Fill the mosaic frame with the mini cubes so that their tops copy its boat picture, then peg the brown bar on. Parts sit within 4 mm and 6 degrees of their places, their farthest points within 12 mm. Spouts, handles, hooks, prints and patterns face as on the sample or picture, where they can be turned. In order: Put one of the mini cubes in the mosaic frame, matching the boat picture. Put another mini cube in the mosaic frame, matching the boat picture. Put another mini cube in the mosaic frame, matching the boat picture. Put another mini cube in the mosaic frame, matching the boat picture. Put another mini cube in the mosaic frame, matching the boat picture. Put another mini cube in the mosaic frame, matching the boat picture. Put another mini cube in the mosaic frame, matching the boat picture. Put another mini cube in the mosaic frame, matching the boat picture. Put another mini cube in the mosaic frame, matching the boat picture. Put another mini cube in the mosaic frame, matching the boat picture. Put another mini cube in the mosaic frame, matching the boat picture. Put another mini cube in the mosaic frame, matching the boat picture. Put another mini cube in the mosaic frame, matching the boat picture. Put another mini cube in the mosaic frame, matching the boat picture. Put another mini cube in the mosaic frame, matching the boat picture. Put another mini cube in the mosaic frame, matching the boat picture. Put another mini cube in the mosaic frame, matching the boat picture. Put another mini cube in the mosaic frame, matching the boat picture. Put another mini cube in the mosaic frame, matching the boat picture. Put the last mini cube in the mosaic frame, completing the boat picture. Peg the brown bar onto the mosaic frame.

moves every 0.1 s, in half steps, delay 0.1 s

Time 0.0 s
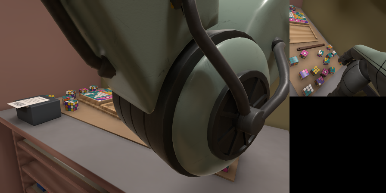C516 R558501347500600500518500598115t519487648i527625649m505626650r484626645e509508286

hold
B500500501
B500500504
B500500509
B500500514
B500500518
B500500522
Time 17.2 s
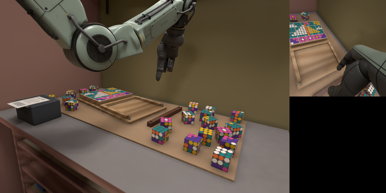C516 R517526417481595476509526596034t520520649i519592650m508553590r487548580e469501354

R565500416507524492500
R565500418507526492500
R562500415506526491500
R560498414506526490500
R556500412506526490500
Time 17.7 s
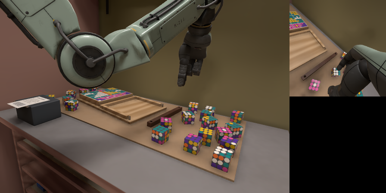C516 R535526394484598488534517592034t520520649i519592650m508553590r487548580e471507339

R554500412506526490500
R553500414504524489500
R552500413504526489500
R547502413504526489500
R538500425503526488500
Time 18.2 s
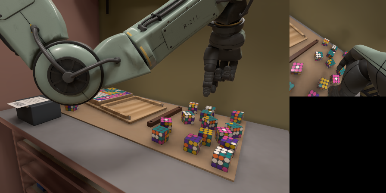C516 R550526370492600497558507581034t520520649i519592650m508553590r487548580e470510326

R530500441502526490500
R519500462501520492500
R511500478500514494500
R504500491500508496500
hold
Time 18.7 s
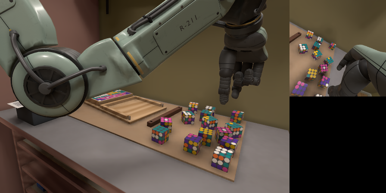C516 R557526358500600500572500569034t520520649i519592650m508553590r487548580e466513320

hold
hold
hold
R499506504500510500500t500501500i500499500
R497510507500522500500t500507499i500493499m500500499r500500499
R496518511500530500500t500502500i500498500m500500499r500500499
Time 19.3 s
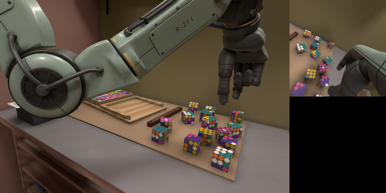C516 R557527358500600500576500565033t520520649i520592650m508553590r487548580e465514320

R494524515500536500500t500504500i500495500
R493530519500536500500t500499500i500501500m500500501r500500501
R492534520498536499500
R494536521498538499500
R491536522501538498500
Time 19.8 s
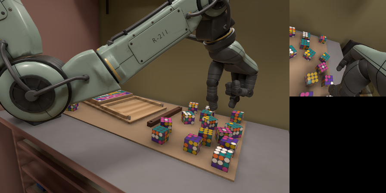C516 R555535363500600500593500536029t520523648i520589650m508552590r487548580e457517323

R491536522501536498500
R492536520498536499500
R494536521498538499500
R493534523500538500500
R491524522500536500500
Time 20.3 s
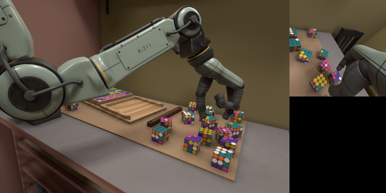C516 R553545369500600500600500500029t520523648i520590650m508552590r487548580e451519327

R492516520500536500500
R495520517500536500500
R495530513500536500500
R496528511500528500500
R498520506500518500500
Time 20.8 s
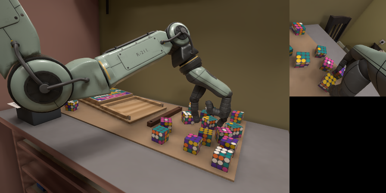C516 R551552374500600500594500467029t520523648i520590650m508552590r487548580e452517333

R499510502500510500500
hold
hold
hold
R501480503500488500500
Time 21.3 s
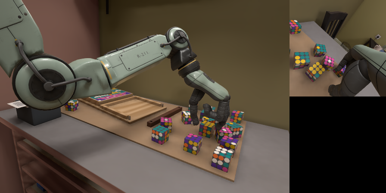C516 R551554374500600500592500461029t520523648i520590650m508552590r487548580e452517334

R503462503500476500500
R505468504500468500500
R505484509500462500500
R505496509500462500500
R507498509500462500500
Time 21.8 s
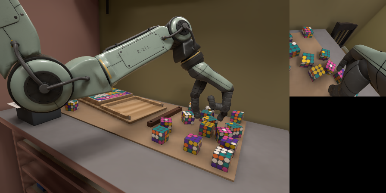C516 R552547376500600500599500487029t520523648i520590650m508552590r487548580e452517332

R508500512500462500500
R508500512502462501500
R509500510502462501500
R509498510501462498500
R506500511501462498500
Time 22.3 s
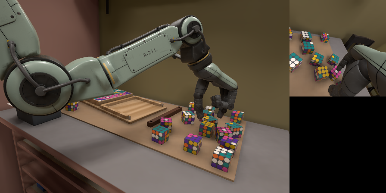C516 R554547379500600500597500523029t520523648i520590650m508552590r487548580e454517330

R507500509500462500500
R508500512502462501500
R508500512502462501500
R507500509500462500500
R507504509500462500500
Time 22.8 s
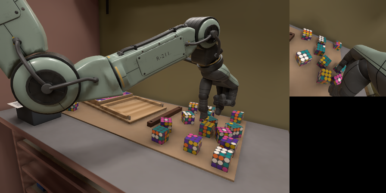C516 R557547382500600500582500557029t520523648i520590650m508552590r487548580e458516328

R507516509500462500500
R506526507502464501500
R503528503502472501500
R501520503500480500500
R500510500500490500500
